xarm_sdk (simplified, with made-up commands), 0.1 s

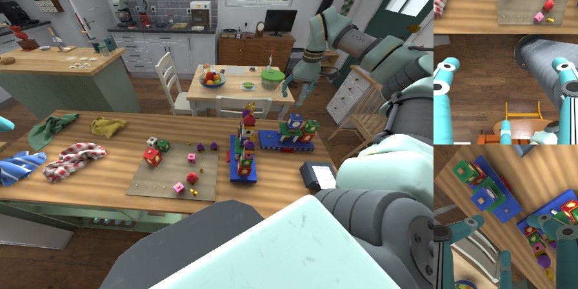R 442 -580 332, -2 -8 -100, 14 99 -8, 74, tips 0 -44 146, 39 22 147, -39 23 147. L 371 258 532, 0 0 -100, 0 -100 0, 142, tips 0 82 147, 71 -41 147, -71 -41 147. Base. Head -26 49. Camera 95 -35 670, 58 -28 -76, -44 -90 0
right.set_servo_cartesian([441.8, -579.7, 332.0, -175.1, -0.3, 171.9])
right.set_gripper_position(440)
right.move_thumb(0.0, -44.4, 146.3)
right.move_index(38.9, 22.1, 146.9)
right.move_middle(-39.0, 22.7, 146.8)
left.set_servo_cartesian([371.0, 258.3, 532.3, 179.9, 0.2, 0.1])
left.set_gripper_position(850)
left.move_thumb(0.0, 82.0, 146.6)
left.move_index(71.1, -41.1, 146.5)
left.move_middle(-71.1, -41.0, 146.5)
base.move(0.0, 0.0, 0.0)
head.move(-25.9, 49.4)

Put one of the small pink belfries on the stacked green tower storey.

right.set_servo_cartesian([439.7, -530.3, 371.2, -175.4, -0.9, 182.3])
right.set_gripper_position(438)
right.move_thumb(0.0, -45.0, 146.7)
right.move_index(39.2, 22.2, 146.6)
right.move_middle(-39.3, 22.7, 146.8)
left.set_servo_cartesian([371.0, 258.2, 532.4, 179.9, 0.1, 0.1])
base.move(0.1, 0.1, 0.0)
head.move(-25.8, 49.4)
